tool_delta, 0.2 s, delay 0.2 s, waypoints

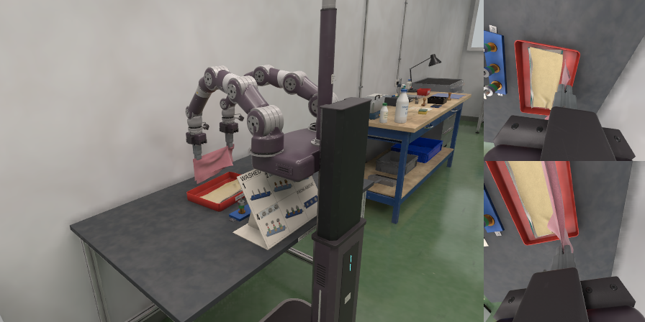R -88 536 1732, -1 100 -1, -77 0 64, 2. L -237 536 1551, 0 100 1, -77 -1 64, 2. Base. Camera 761, -1 34 94, 100 4 0

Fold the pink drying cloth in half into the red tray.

R500496502500500500501 L501497501500500500501 B500500500
